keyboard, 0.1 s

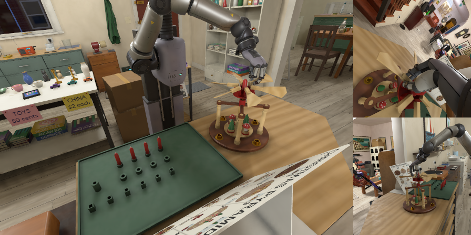R 280 248 608, 0 100 1, 42 1 -91, 8, tips 12 26 105, 20 47 106, 5 47 106, -8 35 49. Base. Camera 485, -4 54 84, 100 7 0

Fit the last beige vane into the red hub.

> f1 w1 x8
